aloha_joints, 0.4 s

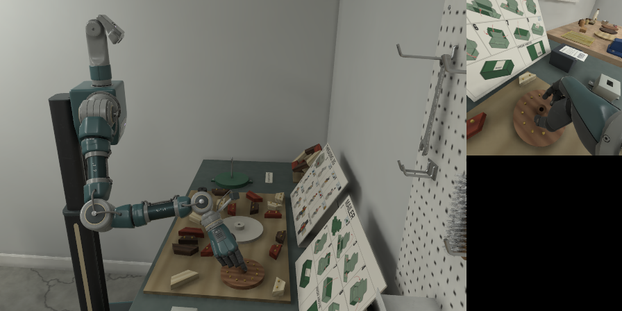R joints 0 37 3 97 0 -70 99, 518 -466 922, 47 5 -88, 11 -99 0, 25, tips 15 19 124, 15 74 125, 6 44 74, -10 40 66, -22 39 59. Torso joints 834. Base. Camera 384 -1455 1648, 10 93 -35, 99 -11 0
[0.001, 0.639, 0.054, 1.693, -0.007, -1.228, 1.729, 0.26, 0.015, 0.019, 0.124, 0.015, 0.074, 0.125, 0.006, 0.044, 0.074, -0.010, 0.040, 0.066, -0.022, 0.039, 0.059, 0.834, 0.000, 0.000, 0.000]

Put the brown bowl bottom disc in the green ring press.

[-0.007, 0.630, 0.044, 1.659, -0.017, -1.183, 1.737, 0.15, 0.015, 0.028, 0.124, 0.015, 0.068, 0.125, 0.006, 0.044, 0.074, -0.010, 0.040, 0.066, -0.021, 0.039, 0.059, 0.834, 0.000, 0.000, 0.000]
